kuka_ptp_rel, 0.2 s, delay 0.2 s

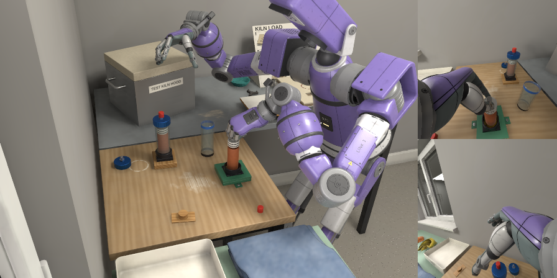R joints 36 63 39 124 -88 70 -135, 441 -302 361, 36 70 -62, 92 -17 35, 96, tips 15 -12 123, 21 106 124, 4 106 125, -13 107 122. L joints 81 16 -59 137 35 -100 90, 371 -100 158, -8 -47 -88, -99 16 0, 2, tips 15 -34 124, 16 -58 125, 7 -45 63, -10 -43 56. Torso joints 414. Base. Camera 1072 714 818, -50 -68 -53, -81 59 0

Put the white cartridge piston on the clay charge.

R: PTP_REL {A1 -0.08, A2 -0.10, A3 -0.04, A4 -0.01, A5 -0.06, A6 -0.02, A7 -0.08}
L: PTP_REL {A1 0.50, A2 0.50, A3 -0.80, A4 -0.02, A5 0.13, A6 0.69, A7 0.69}
L: GRIP(0.0)
